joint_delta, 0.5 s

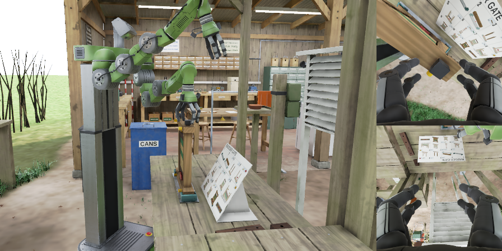R joints 3 118 -5 19 131 151 2, 701 -179 1440, 31 20 -93, -50 87 2, 80, tips 18 -48 147, 18 48 147, -18 48 147, -18 -48 147. L joints -36 39 65 12 111 158 -55, 530 -124 1117, 0 0 -100, 93 -37 0, 79, tips 18 47 146, 18 -47 146, -18 -48 146, -18 48 147. Torso joints 734. Base. Camera 1112 -1545 1364, -37 91 -18, 93 38 1

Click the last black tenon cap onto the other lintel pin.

R499504494501502497503501t500500500i500500500m500500500r500500500 L559504594405484522423501t500500500i500500500m500499500r500500500 B500500500
